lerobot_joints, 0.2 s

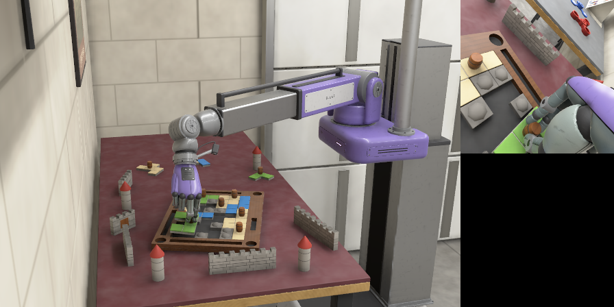R joints -29 89 287 24 -72 -65, 724 456 63, 7 -14 -99, 3 99 -14, 8, tips 14 35 122, 24 59 122, 6 58 122, -8 29 64, -17 31 56. Torso joints 608. Base. Camera 925 1762 672, -22 -92 -32, -97 23 -1
{"j1.pos": -29.0, "j2.pos": 89.4, "j3.pos": 286.8, "j4.pos": 24.1, "j5.pos": -72.0, "j6.pos": -64.7, "grip.pos": 9, "thumb_x.pos": 14.3, "thumb_y.pos": 35.3, "thumb_z.pos": 122.0, "index_x.pos": 23.7, "index_y.pos": 59.3, "index_z.pos": 122.2, "middle_x.pos": 6.0, "middle_y.pos": 58.1, "middle_z.pos": 122.2, "ring_x.pos": -8.1, "ring_y.pos": 28.6, "ring_z.pos": 63.8, "little_x.pos": -17.1, "little_y.pos": 31.2, "little_z.pos": 56.2, "t1.pos": 607.6, "forward.pos": 0.0, "left.pos": 0.0, "turn_left.pos": 0.0}

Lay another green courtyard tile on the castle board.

{"j1.pos": -29.3, "j2.pos": 89.2, "j3.pos": 285.9, "j4.pos": 23.1, "j5.pos": -71.3, "j6.pos": -63.4, "grip.pos": 0, "thumb_x.pos": 17.8, "thumb_y.pos": 55.4, "thumb_z.pos": 113.9, "index_x.pos": 22.0, "index_y.pos": 49.0, "index_z.pos": 119.5, "middle_x.pos": 6.1, "middle_y.pos": 49.8, "middle_z.pos": 118.2, "ring_x.pos": -7.7, "ring_y.pos": 29.0, "ring_z.pos": 62.7, "little_x.pos": -16.3, "little_y.pos": 30.9, "little_z.pos": 57.7, "t1.pos": 607.6, "forward.pos": 0.0, "left.pos": 0.1, "turn_left.pos": 0.0}
